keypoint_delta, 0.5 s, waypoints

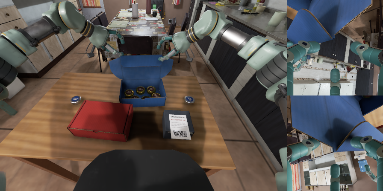R 99 283 589, -65 67 35, -75 -53 -39, 59, tips 0 -37 147, 33 18 147, -32 18 147. L -126 255 587, 62 67 41, -79 50 36, 58, tips 0 37 147, 32 -18 147, -32 -19 147. Base. Head 0 45. Camera 517, 0 71 70, 100 0 0

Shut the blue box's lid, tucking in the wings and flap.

R505509501504511483498488516t500500500i503498500m500500500 L495538489505509478493493524t500500499i500500500m500500499 B500500500
